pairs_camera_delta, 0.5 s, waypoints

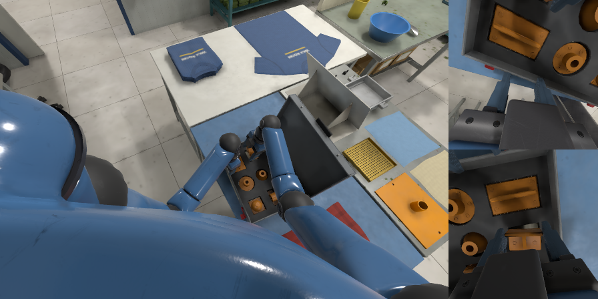R 119 10 909, -24 47 85, -37 -85 37, 63. L 20 82 860, 0 46 89, 57 73 -38, 44. Base. Camera 888, 0 -46 -89

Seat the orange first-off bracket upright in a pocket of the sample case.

R: position x=-1 y=+2 z=+6 rotation rx=+0.3 ry=-0.1 rz=+0.0 grip=-7 | L: position x=+1 y=+1 z=-1 | base forward=+0 left=+0 turn_left=+0.0
